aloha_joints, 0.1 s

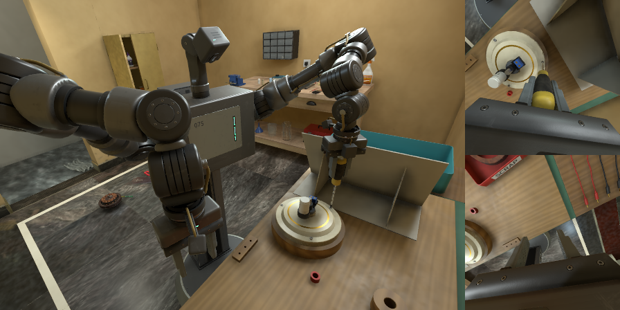R joints 135 33 -126 111 -69 31 -18, 490 -271 247, 1 0 -100, 0 -100 0, 56. L joints 128 31 -116 116 -72 27 139, 472 228 225, 0 0 -100, 54 84 0, 29. Torso joints 689. Base. Camera 783 -356 634, -74 47 -48, 57 82 -7
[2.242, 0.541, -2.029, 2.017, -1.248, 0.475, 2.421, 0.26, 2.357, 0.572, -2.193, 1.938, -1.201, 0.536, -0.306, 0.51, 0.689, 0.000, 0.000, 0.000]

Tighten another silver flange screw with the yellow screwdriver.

[2.243, 0.540, -2.048, 2.023, -1.229, 0.467, 2.232, 0.00, 2.356, 0.570, -2.193, 1.935, -1.201, 0.537, -0.308, 0.51, 0.689, 0.000, 0.000, 0.000]
